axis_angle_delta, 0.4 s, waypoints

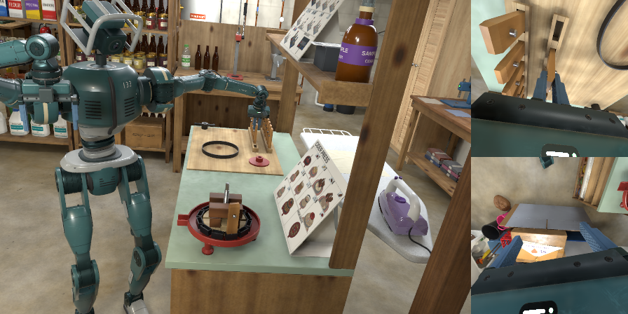R 372 -239 408, 0 0 -100, 26 97 0, 110. L -58 826 123, -21 14 -97, -53 -85 -1, 11. Base. Camera 1443 -400 798, -73 54 -41, 56 82 9

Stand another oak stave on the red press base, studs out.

right position: 0.0 0.0 0.0
left position: 1.3 -1.0 7.4; rotation: -0.02 -0.03 1.00 2.5; gripper: 0.0
base: 0.0 0.0 0.0
